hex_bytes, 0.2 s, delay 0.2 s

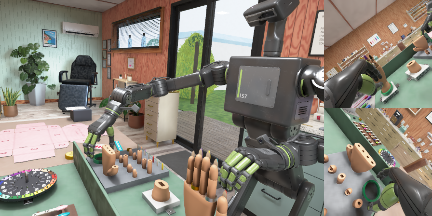R -209 340 754, -1 100 0, -61 -1 -79, 79, tips 15 -1 125, 24 94 125, 6 93 125, -10 40 66, -21 39 59. L 173 278 466, -63 75 -20, 71 66 24, 8, tips 15 -36 124, 21 -58 125, 4 -58 125, -12 -58 122, -28 -60 109. Camera 1218, 1 21 98, 100 -6 0

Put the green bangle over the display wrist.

8297EE85180080080036B7FF8338068007D98078037D38008018067F4800800800800800800800800800EBE800800800800800800800800800800800800800800800
